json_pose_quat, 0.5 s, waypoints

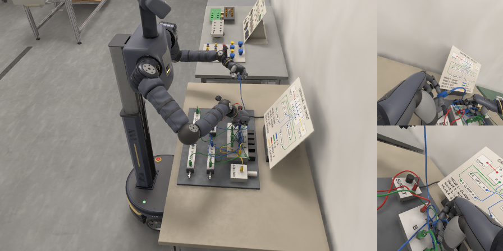R 509 -53 89, 3 6 -100, 82 58 5, 0, tips 18 37 106, 19 55 108, 7 46 63, -10 43 56, -22 42 51. L 482 223 202, 9 -94 -33, -99 -11 2, 2, tips 18 -34 106, 19 -57 108, 7 -45 63, -10 -42 57, -22 -42 51. Base. Camera 508 -1379 1250, -16 73 -66, 98 17 -4
{"right": {"position": [0.509, -0.053, 0.089], "rotation": [0.002, -0.460, -0.888, -0.031], "gripper": 0.000, "thumb": [0.018, 0.037, 0.106], "index": [0.019, 0.055, 0.108], "middle": [0.007, 0.046, 0.063], "ring": [-0.010, 0.043, 0.056], "little": [-0.022, 0.042, 0.051]}, "left": {"position": [0.482, 0.223, 0.202], "rotation": [0.392, 0.612, -0.541, 0.423], "gripper": 0.002, "thumb": [0.018, -0.034, 0.106], "index": [0.019, -0.057, 0.108], "middle": [0.007, -0.045, 0.063], "ring": [-0.010, -0.042, 0.057], "little": [-0.022, -0.042, 0.051]}, "base": [0.000, 0.000, 0.000]}

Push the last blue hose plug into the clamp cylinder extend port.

{"right": {"position": [0.509, -0.053, 0.077], "rotation": [0.002, -0.460, -0.888, -0.032], "thumb": [0.019, 0.042, 0.103], "index": [0.020, 0.048, 0.104], "middle": [0.007, 0.045, 0.064], "little": [-0.021, 0.042, 0.051]}, "left": {"position": [0.482, 0.222, 0.202], "gripper": 0.001, "thumb": [0.019, -0.042, 0.103], "index": [0.020, -0.048, 0.103], "middle": [0.007, -0.045, 0.062], "ring": [-0.010, -0.041, 0.057], "little": [-0.021, -0.041, 0.052]}}
